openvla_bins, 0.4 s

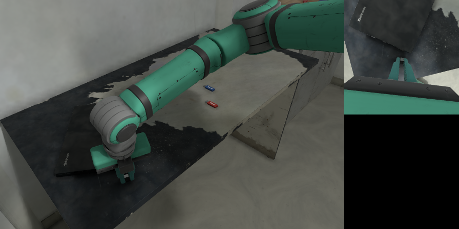R -126 172 706, -6 59 80, 92 -27 27, 14. Camera 1329, -4 -78 -62

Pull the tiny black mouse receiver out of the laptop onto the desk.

150 129 128 128 128 128 0
